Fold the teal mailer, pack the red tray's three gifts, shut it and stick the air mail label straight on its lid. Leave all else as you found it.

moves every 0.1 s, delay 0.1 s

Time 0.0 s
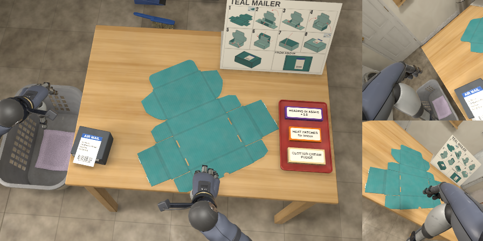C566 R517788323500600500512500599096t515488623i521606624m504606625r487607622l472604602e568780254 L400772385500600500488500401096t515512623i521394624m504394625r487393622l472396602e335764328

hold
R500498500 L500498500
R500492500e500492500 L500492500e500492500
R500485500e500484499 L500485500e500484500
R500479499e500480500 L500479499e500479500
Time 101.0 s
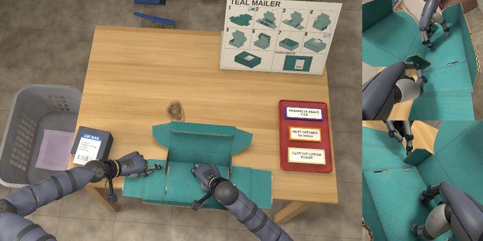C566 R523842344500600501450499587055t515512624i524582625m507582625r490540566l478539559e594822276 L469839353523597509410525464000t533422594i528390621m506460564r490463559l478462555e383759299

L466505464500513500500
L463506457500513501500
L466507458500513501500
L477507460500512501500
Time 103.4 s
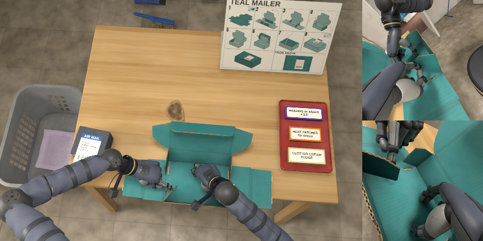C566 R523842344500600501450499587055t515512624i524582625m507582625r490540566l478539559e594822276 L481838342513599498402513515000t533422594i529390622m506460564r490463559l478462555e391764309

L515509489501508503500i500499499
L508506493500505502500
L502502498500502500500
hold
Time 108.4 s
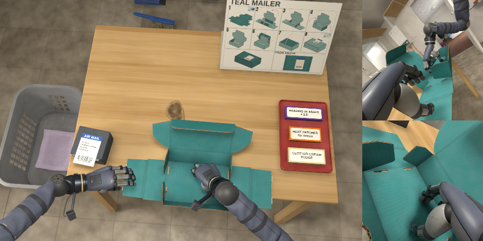C566 R523842344500600501450499587055t515512624i524582625m506582625r490540566l478539559e594822276 L454826337558581512421559486052t515485625i521418626m504417625r488415621l473413609e372765272

L492510502501499495500e503519490
L487514501502498491500e506528486
L486517500501498489500e508532484
L491511500e506520490
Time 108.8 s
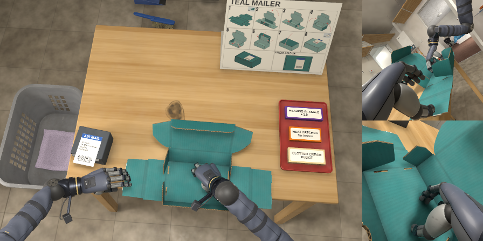C566 R523842344500600501450499587055t515512624i524582625m506582625r490540566l478539559e594822276 L450830337567573515429568485059t515490625i521416625m504416625r488415621l473413609e374774267

L497504501500499499500
hold
L501501501500500500500
hold
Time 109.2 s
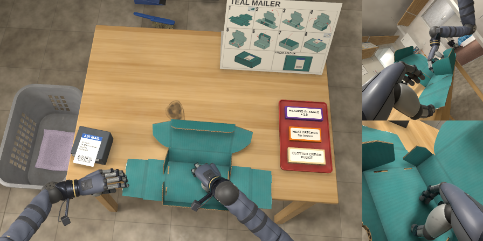C566 R523842344500600501450499587055t515512624i524582625m506582625r490540566l478539559e594822276 L449832337569571516431571484059t515490625i521416626m504416625r488415621l473413609e375779264

hold
L504516501e507517498
L508529501e514533496
L511526501e515532495
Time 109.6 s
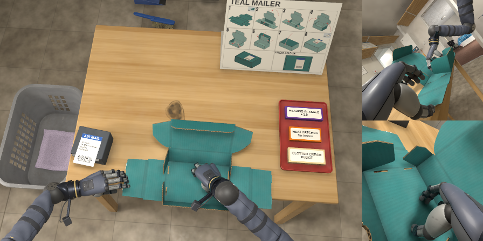C566 R523842344500600501450499587055t515512624i524582625m506582625r490540566l478539559e594822276 L450836336569571516431571485059t515490625i521416626m504416625r488415621l473413609e377782264

L513515501e512522496
L516508500e510517495
L517500499500501500500e508514495
L511484501500503500500e503506497
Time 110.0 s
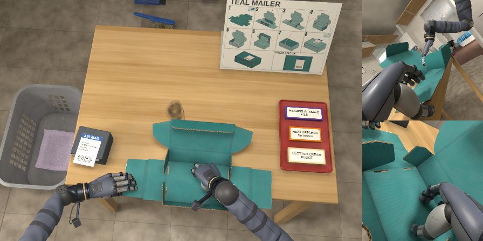C566 R523842344500600501450499587055t515512624i524582625m506582625r490540566l478539559e594822276 L456842336569571515431571485059t515490625i521416626m504416625r488415621l473413609e382794261

L505469503500506500500e499498501
L507461506500510500500e498494512
Rt503503501 L512459508500512501500
L517465509499510502500t499499500
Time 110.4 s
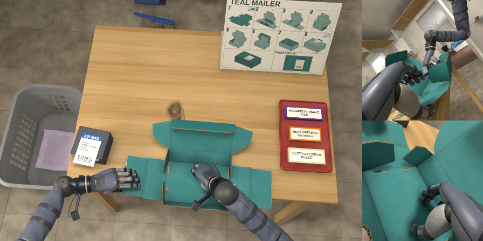C566 R523842344500600501450499587055t515512624i524582625m506582625r490540566l478539559e594822276 L460828337570571508430571493060t516491625i521416626m504416625r488415621l473413609e383794263

L521472508499507502500
L523475506500506503500
L524476506500505504500
L525482505500504504500t499497500
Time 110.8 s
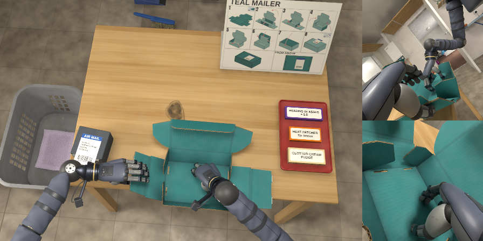C566 R523842344500600501450499587055t515512625i524582625m506582625r490540566l478539559e594822276 L469816339567574500426567501061t515492625i521416626m504416625r488415621l473413609e384792272

L526487504500504505500
L527490503500504507500
L527491503500503507500t499497499e507497523
L528493502501502506500
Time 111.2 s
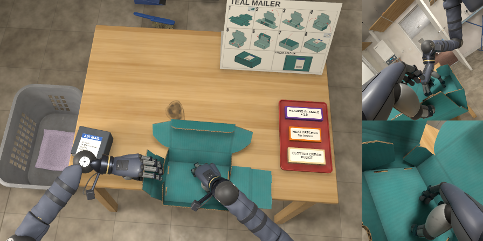C566 R523842344500600501450499587055t515512625i524582625m506582625r490540566l478539559e594822276 L480810340560580496420560505060t515491625i521416626m504416625r488415621l473413609e387792282

L528496501501501506500
L528498501500501507500
L527499501500501506500t499499500
Rt503502500 L517500502
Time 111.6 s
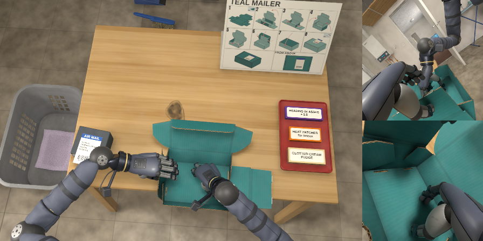C566 R523842344500600501450499587055t515512625i524582625m506582625r490540566l478539559e594822276 L492808339551586495415552508058t515489624i521416626m504416625r488415621l473413609e391792291

L506501501500500501500t499500501
L500501501
hold
hold
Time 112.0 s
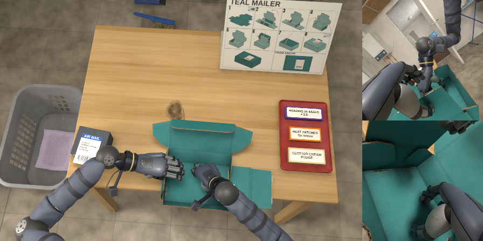C566 R523842344500600501450499587055t515512624i524582625m506582625r490540566l478539559e594822276 L495808339550587495414550508059t514490624i521416626m504416625r488415621l473413609e394793295

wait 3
L501502502
Rt503503501 Lt500501500
hold
hold
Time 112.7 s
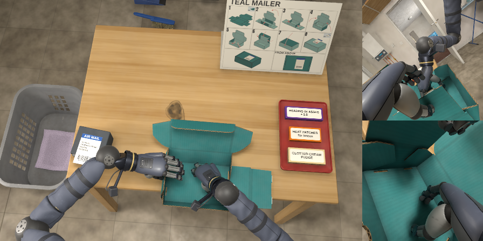C566 R523842344500600501450499587055t515512624i524582625m506582625r490540566l478539559e594822276 L495808340550587495414550508059t514490625i521416626m504416625r488415621l473413609e394793295

L484504503500500497500t501496500i500502500m500501500r500506500l500506500
L467507504500499494500t501492500i500504500m500502500
L462511504499498494500
Rt502502501 L464515504499498494500t500493500i500504500m500503500r500503500l500502500e487497478
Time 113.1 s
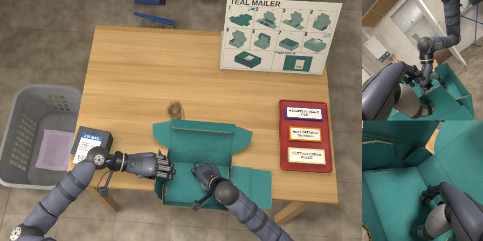C566 R523842344500600501450499587055t515512624i524582625m506582625r490540566l478539559e594822276 L486810340554584496417555507053t515486625i521418626m504417625r488420622l473419609e390792289

L466518505499499494500t500504500i500499500m500501500r500497500l500496500e490498481
L468517506499499495500l500496500
L470504506500499497500t500505500
L470493505500500498500
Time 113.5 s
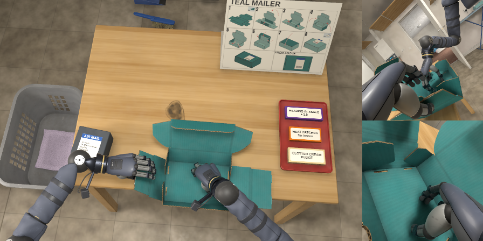C566 R523842344500600501450499587055t515512625i524582625m506582625r490540566l478539559e594822276 L471816342561579496421562505054t515488625i521419626m504418625r488418622l472416609e386792281

L468497505499501496500
L466507505499502494500
L464514506499503492500
L467515506499502491500e504506501
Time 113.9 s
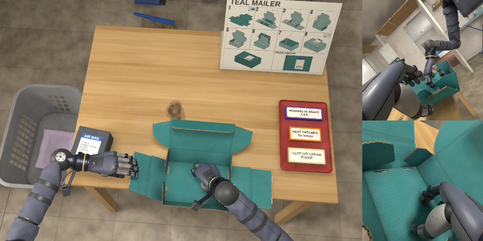C566 R523842344500600501450499587055t515512625i524582625m506582625r490540566l478539559e594822276 L457816344567574495426567506055t515488625i521418626m504418625r488418621l473416609e384790278

Rt503502500 L480511504
L494505502500501499500
L501501501
hold
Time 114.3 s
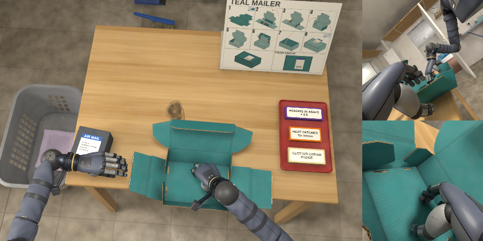C566 R523842344500600501450499587055t515512624i524582625m506582625r490540566l478539559e594822276 L450819345572569494431572507055t515488625i521418626m504418625r488418621l473416609e385792278

hold
hold
R502503499t503493501i500509500m500508500 L521487502497493510500
R503493499501501502500t503482500i500517500m500517500 L543474502494486519500
R508484500499504510500t503473497i500522499m500524500 L552474500495483520500
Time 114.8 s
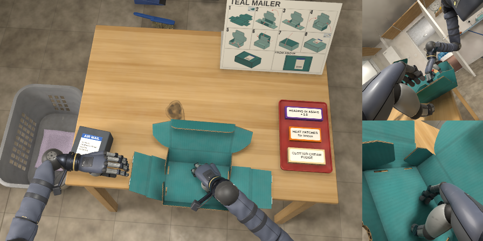C566 R523842344500600500450500587056t515512625i524583625m506583625r490540566l478539559e594822276 L453817346568573495427568503055t515488625i521418626m504418625r488418621l473416609e383790277

R513479500496507518500t499481497m500517500 L552483499496483518500
R515481500495508521500t498491499i500508499 L550497499496485516500
R516483501494509521500t497499500 L550508500497486514500e508494528
R516485501494509522500 L550512500497486513500
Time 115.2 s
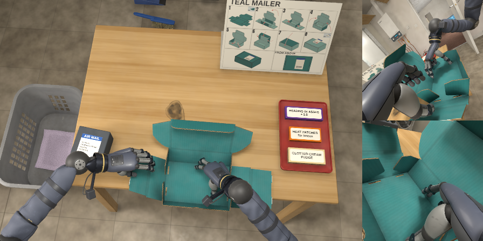C566 R527834343478598496459494591096t517487623i524605624m506606625r490540566l478539559e599822271 L474812345544590502412544479055t515488625i521418626m504418625r488418621l473416609e381782282

R516485501494509523500 L550512499497486513500
R516484500493509523500 L549514499498486513500
R518485500492510525500 L545523499498485513500
R519486500492511527500 L541533498498485512500
